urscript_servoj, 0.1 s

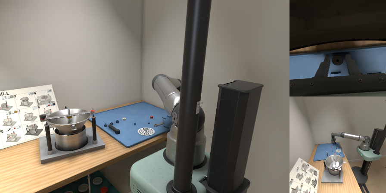R joints 25 82 -62 50 65 75 21, 525 -507 27, 0 0 -100, -100 1 0, 39. Torso joints 590. Base. Camera -352 550 567, 72 -63 -29, -65 -76 2
servoj([0.4338, 1.4263, -1.0880, 0.8727, 1.1383, 1.3097, 0.3723])
rq_move(165)
set_torso([0.590])
set_base([0.000, 0.000, 0.0000])

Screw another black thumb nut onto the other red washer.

servoj([0.4356, 1.4340, -1.0825, 0.8705, 1.1397, 1.3008, 0.3726])
